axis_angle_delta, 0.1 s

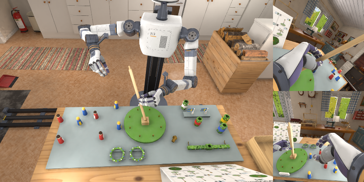R 540 -265 314, 29 60 -74, 94 -3 35, 36, tips 15 21 125, 23 72 126, 6 73 126, -10 40 66, -21 39 60. L 609 -47 208, 26 -94 -22, -95 -20 -24, 9, tips 15 -34 124, 24 -58 126, 6 -58 125, -10 -42 56, -22 -42 51. Base. Camera 1194 5 891, -68 -9 -72, -18 98 4

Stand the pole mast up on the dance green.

right position: 0.0 0.0 0.0; gripper: 3.6; thumb: 0.0 0.0 0.0; index: 0.0 0.0 0.0; middle: 0.1 0.0 0.0; ring: 0.0 0.0 -0.1; little: 0.0 0.0 0.0
left position: 0.5 0.8 0.3; rotation: -0.86 0.51 0.00 4.2; gripper: 0.0; thumb: 0.2 -1.3 -0.4; index: -0.1 0.7 -0.2; middle: 0.0 0.6 -0.2; ring: 0.0 0.0 0.1; little: 0.0 0.0 0.0
